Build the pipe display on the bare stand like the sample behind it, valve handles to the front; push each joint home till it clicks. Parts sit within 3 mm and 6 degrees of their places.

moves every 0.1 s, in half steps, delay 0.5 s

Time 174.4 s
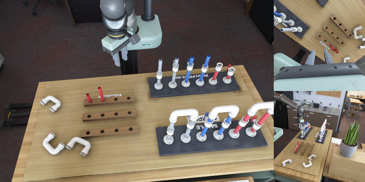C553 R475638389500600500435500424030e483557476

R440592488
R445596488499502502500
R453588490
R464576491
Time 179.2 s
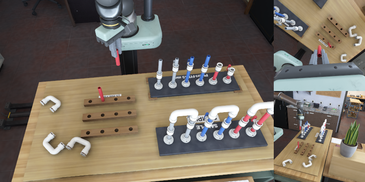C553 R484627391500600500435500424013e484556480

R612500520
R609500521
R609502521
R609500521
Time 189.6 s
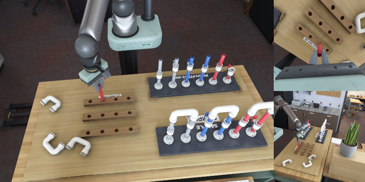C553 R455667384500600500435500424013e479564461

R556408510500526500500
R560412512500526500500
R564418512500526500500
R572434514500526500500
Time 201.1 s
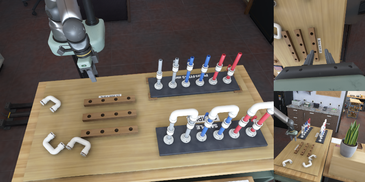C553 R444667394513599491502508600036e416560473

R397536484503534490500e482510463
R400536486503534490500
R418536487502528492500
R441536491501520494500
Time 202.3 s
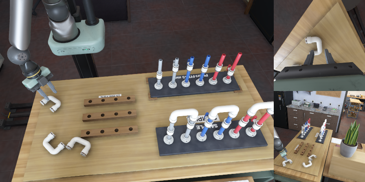C553 R395687387521597485557500582036e404565455

hold
R503500499
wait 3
R503510499
R503522499500502500500
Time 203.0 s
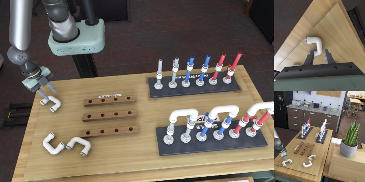C553 R395687387521597485557500582036e404565455

R504536497
R504542497500502500500
R503536499
R503522499
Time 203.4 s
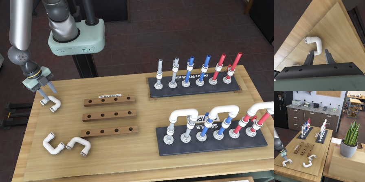C553 R396688387521597485557500582036e404565455

hold
R500502500
hold
R500500500500500500464
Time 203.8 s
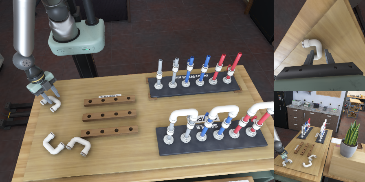C553 R396696387521597485558500581036e405569449

hold
hold
hold
hold
hold
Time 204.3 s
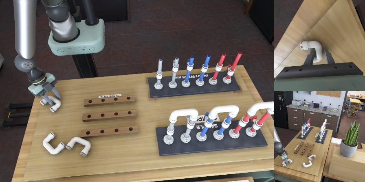C553 R397697387521597485558500581036e405570448

R500490500
R501478498500498500500
R505460498496492503500
R512448500491486504500
R517444502487480507500
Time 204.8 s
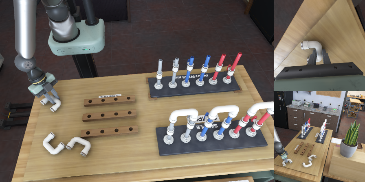C553 R397697387521597485558500581020e405569449

R523446504484474509500
R527450501481472510500
R527452501479470509500
R527452501481470510500
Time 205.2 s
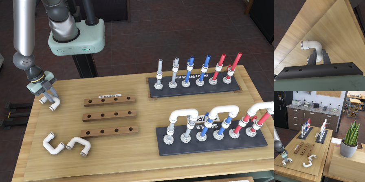C553 R397692387521597484556501583020e405567452

R526452503482470513500
R527452501481470514500
R527452501481470514500
R527452501481470514500
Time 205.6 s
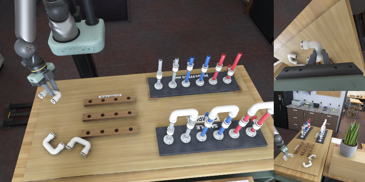C553 R403679387518595475537517591020e403559467

R527452501481470517500
R527452501481472517500
R529452502481472517500
R526452503481472517500
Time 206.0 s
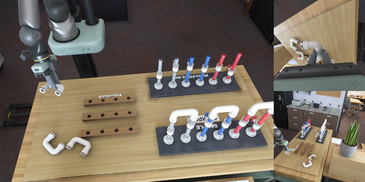C553 R408670387516593466515531594020e401556476

R527452501482472520500
R527450501481472522500
R527450501481474522500
R526452503483474523500
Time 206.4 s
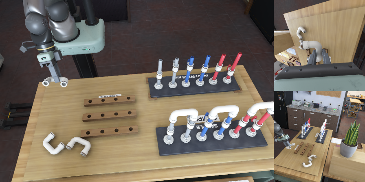C553 R414658388513588455486546588020e396553488

R529454502483474523500
R533462502483474523500
R538472505485474524500
R545482506484476525500
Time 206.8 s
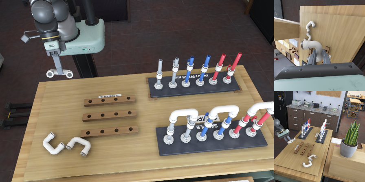C553 R420647388510583446461553575020e390552495

R549490506484478525500
R553496506485476528500
R553498506485476528500
R553498508485478528500
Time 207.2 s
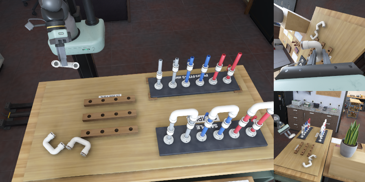C553 R427638389508578437438553558020e387551498

R553498508485480528500
R553496506485480528500
R553498506486480529500
R553498508485480531500
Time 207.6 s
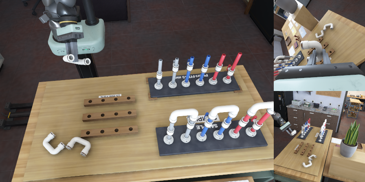C553 R438636390504571430419544540020e391552497

R554496509485482531500
R553496508485482531500
R553498506487484532500
R553498506487484532500
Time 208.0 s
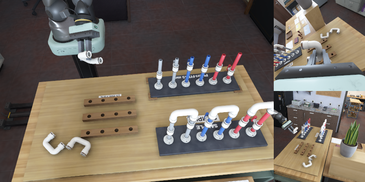C553 R450635391501563423407528522020e398552494

R553496508486484533500
R552496510488486534500e548514496
R553498508489486533500
R554498509488488534500
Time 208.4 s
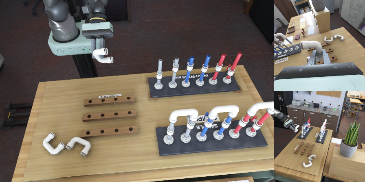C553 R461635393498555416400506506020e406554491

R553496508488488534500
R555496507488488534500
R553496508488490534500
R553498508490490535500
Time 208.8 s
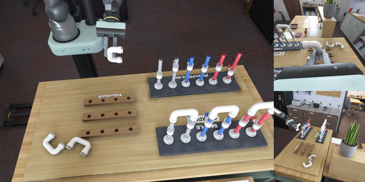C553 R473634394495546412402480496020e416557489

R554496509490490535500
R553496508490492535500
R553498508490494535500
R554496509489494537500
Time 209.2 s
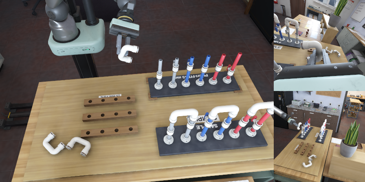C553 R485633396492537407412454490020e427561487

R554496509489494537500
R552496510491496536500
R552498510491498536500
R553498508491498536500
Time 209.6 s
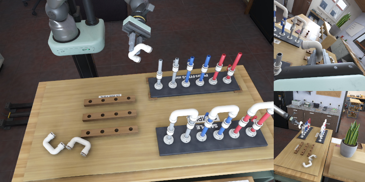C553 R497633398489527404428431489020e437567487

R554496509491498538500
R553496508491498538500
R553498508491500536500
R550500509492500535500
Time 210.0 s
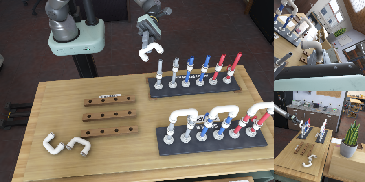C553 R508632400486517403451413492020e448574487

R543506510493500530500
R531514506495500522500
R520520504497500514500
R509520500499500506500
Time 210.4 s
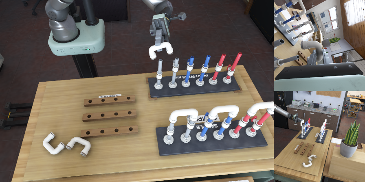C553 R520631401483507402478403497020e458583487

R502514501
R500508500
hold
hold
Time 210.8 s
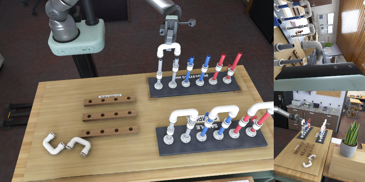C553 R529633403482499402498400501020e465591487

hold
hold
R498506499501500503500
R496514500
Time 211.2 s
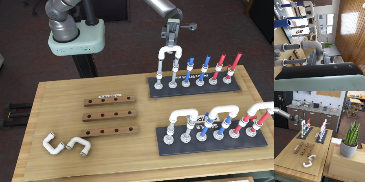C553 R529636403482498402500400502020e466593487

R496518500502500501500
R498520499
R500528500
R502536501504500502500
R502534501504500500500
R500540500509500500500
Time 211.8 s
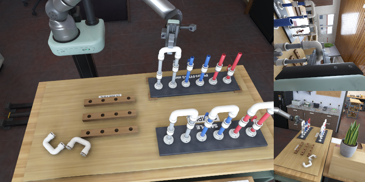C553 R529638403482499402501400501020e466593487

R500542500
hold
hold
R502520501505500503500
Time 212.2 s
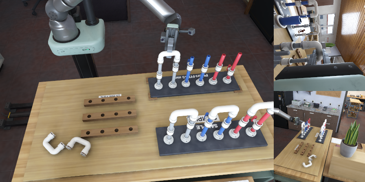C553 R529642403482499402500400501020e467595487

R502500501501500503500
R500496500
hold
hold
R500496500499500502523
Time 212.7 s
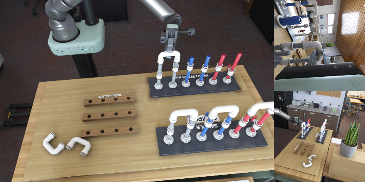C553 R529642403482499402500400501020e467596487

hold
hold
hold
R502502508
R504502523
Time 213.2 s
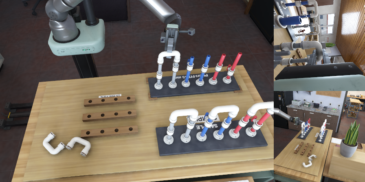C553 R529642403482499402500400501022e467595487

R503502540
R501504557503500499500
R487510550509500496500
R461518522515502493500
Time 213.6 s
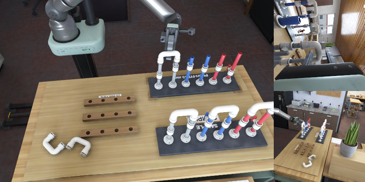C553 R529642403482498402501400501043e467595487

R434524487520502488493
R416530461526502487500
R407532449528502486500
R404534445529502484500
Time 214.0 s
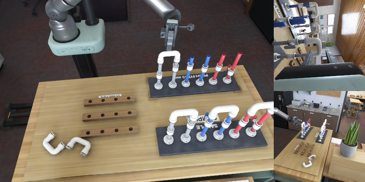C553 R529643414482502402499400498043e466592492

R405534448529504484500
R405532448531504485500
R405532448530504487500
R405532448530504487500
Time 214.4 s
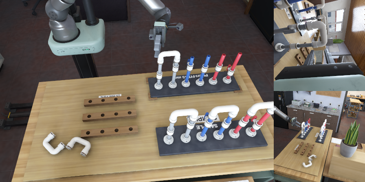C553 R511649407482521404490402481036e455580487

R407534449530506487500
R407532449528506486500
R409530446528506486500
R414528441530506487500
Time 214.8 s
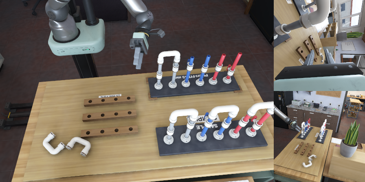C553 R490656396483543411478411461036e441570480

R416530436530508487500
R421528432529508489500
R423528428529508489500
R423526428529508489500
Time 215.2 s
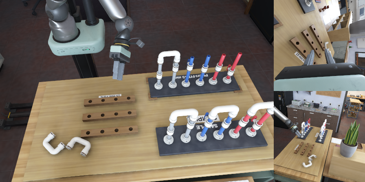C553 R470663385486563424467424444036e429565474

R422526430531508490500
R424526431531508490500
R423526428530508491500
R422524430530508491500
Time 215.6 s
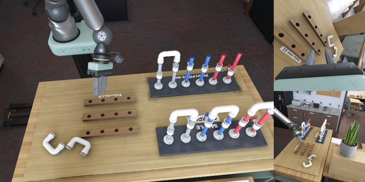C553 R452670370489580441456442431036e419565463

R422524430530510491500
R422524430530510491500
R424526431529510493500
R424526431529510493500
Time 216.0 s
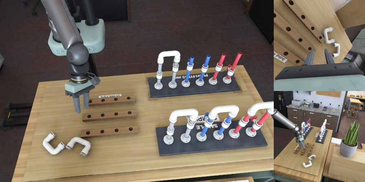C553 R435675355492592461448463423036e405572446

R432526437526508494500
R444528449521506495500
R465524465513506498500
R483518481
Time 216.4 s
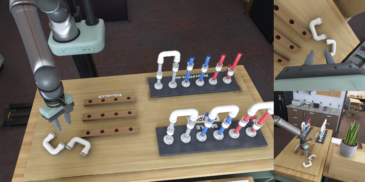C553 R417680340496599483440484422036e393587428

R494512494500500500500
R498504499500500500500
hold
hold
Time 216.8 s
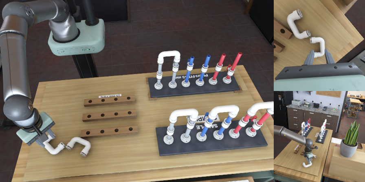C553 R405686329500600500435500424036e388607416

hold
hold
R498510499
R499522497
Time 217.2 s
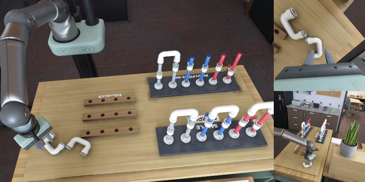C553 R404688328500600500435500424036e388609415

R501536498500502500500
R501542498
R500536500
R500522500
R499510502
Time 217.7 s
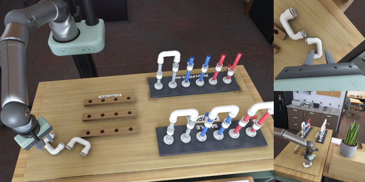C553 R404690328500600500435500424036e388610414

R500504500
hold
R500500500500500500464
hold
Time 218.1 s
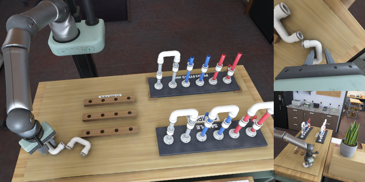C553 R404697328500600500434500424036e388613413

R500500500
hold
hold
hold
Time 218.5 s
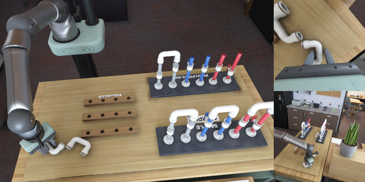C553 R404698328500600500434500424022e388613413

R502490501
R504474502497500501500
R511450504494498499500
R519428508491494500500
R532414513487492499500
R542406519480490498500
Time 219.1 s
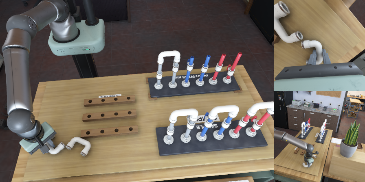C553 R405697328500600500434500424020e388612413

R548402521478488499500
R551400523478488499500
R554402523477488501500
R552404522477490501500
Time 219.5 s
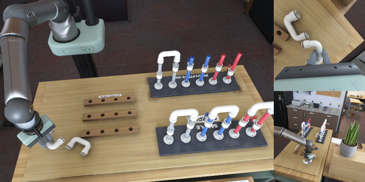C553 R408685329500600495437496423020e389605417

R550404521477490501500
R550404521477488501500
R555410525476488503500
R562422529476490503500
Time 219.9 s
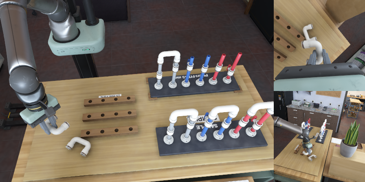C553 R420661334502597476445481419020e392582432

R571442532477490504500
R580462537477490504500
R591480543475490504500e528478545
R597490548475490504500
